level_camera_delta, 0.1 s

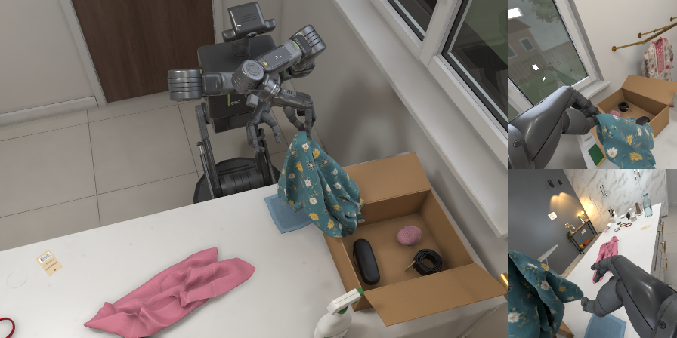R 54 1112 949, 48 40 -78, -85 0 -52, 53, tips 15 19 124, 23 100 126, 6 74 125, -10 40 66, -21 39 59. L 150 961 867, 36 88 -32, -92 38 2, 0, tips 15 -43 124, 26 -51 126, 6 -43 123, -10 -43 56, -22 -42 51. Camera 1401, 0 80 61, 100 0 0

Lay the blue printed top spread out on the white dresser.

R500500500500500500501t500497500i500492499m501502500r499500500l500500500 L500500499500500501500t506458473i491523488m498517488r500500500l500500500
